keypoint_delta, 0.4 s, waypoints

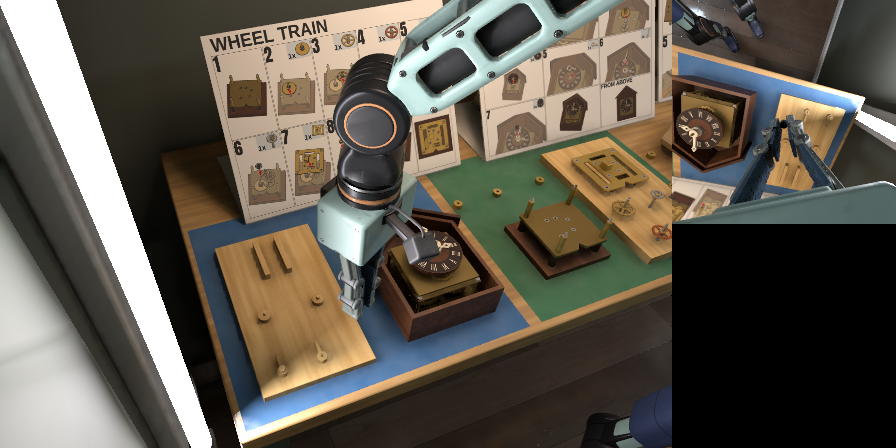R 38 541 402, -1 100 0, -62 0 -79, 12. Camera 1511, 1 72 70, 100 -2 0

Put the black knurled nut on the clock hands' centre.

R553470552482500493521500503
